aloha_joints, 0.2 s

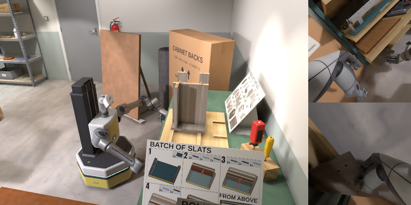R joints 63 24 -105 82 -5 -45 -72, 712 51 8, 91 42 0, 0 0 -100, 9, tips 17 38 133, 25 63 135, 7 64 135, -12 64 131. L joints 45 76 -26 137 69 -83 52, 550 280 331, 0 0 -100, -97 26 0, 67, tips 12 -9 134, 25 -93 135, 7 -93 136, -12 -93 132. Torso joints 70. Base. Camera 872 -1560 1509, -20 87 -45, 98 21 -3
[0.790, 1.318, -0.448, 2.393, 1.205, -1.452, 0.906, 0.65, 0.012, -0.009, 0.134, 0.025, -0.093, 0.135, 0.007, -0.093, 0.136, -0.012, -0.093, 0.132, 1.102, 0.417, -1.830, 1.427, -0.086, -0.790, -1.251, 0.09, 0.017, 0.038, 0.133, 0.025, 0.063, 0.135, 0.007, 0.064, 0.135, -0.012, 0.064, 0.131, 0.070, 0.000, 0.000, 0.000]

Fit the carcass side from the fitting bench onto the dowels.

[0.790, 1.318, -0.447, 2.394, 1.205, -1.452, 0.906, 0.65, 0.012, -0.008, 0.134, 0.026, -0.092, 0.135, 0.007, -0.093, 0.136, -0.012, -0.093, 0.132, 1.094, 0.429, -1.832, 1.481, -0.099, -0.834, -1.247, 0.00, 0.023, 0.085, 0.104, 0.021, 0.036, 0.121, 0.005, 0.048, 0.128, -0.011, 0.055, 0.128, 0.070, 0.000, 0.000, -0.001]
